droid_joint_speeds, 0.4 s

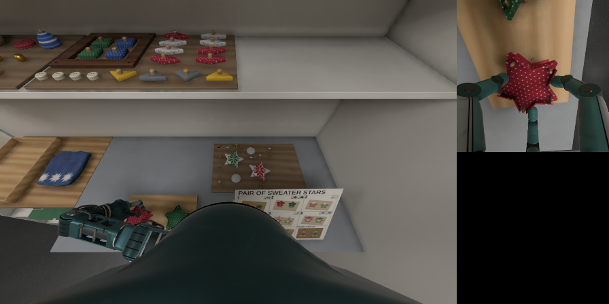R joints -78 38 54 -38 -107 -73, 244 445 79, 0 -1 -100, -80 59 -1, 77, tips 0 -54 152, 37 21 152, -38 22 152. Torso joints 748. Base. Camera 101 1 832, 56 0 -83, 1 -100 0

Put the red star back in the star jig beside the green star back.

[0.00, 0.01, -0.04, 0.01, 0.02, 0.02, 0.58, 0.000, 0.000, 0.000, 0.000, 0.000, -0.002, 0.000, 0.000, 0.000, 0.000, 0.000, 0.000, 0.000]
